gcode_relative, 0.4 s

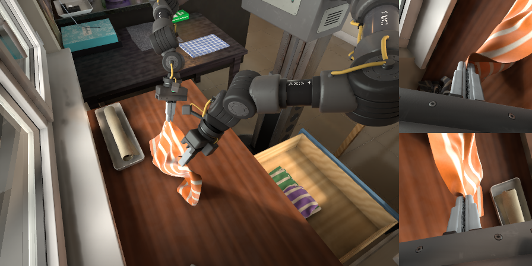R 581 17 991, 36 37 -86, 93 -15 33, 3. L 642 263 1058, 58 -10 -81, -80 -26 -54, 2. Camera 783 602 1606, -32 -57 -76, -86 51 -1

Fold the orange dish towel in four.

T1 G91 G1 X10.1 Y-21.9 Z43.4 A-3.1 B-3.8 C1.0 S0.3
T2 G91 G1 X-0.1 Y-7.9 Z24.3 A1.5 B-0.6 C-4.1 S0.0
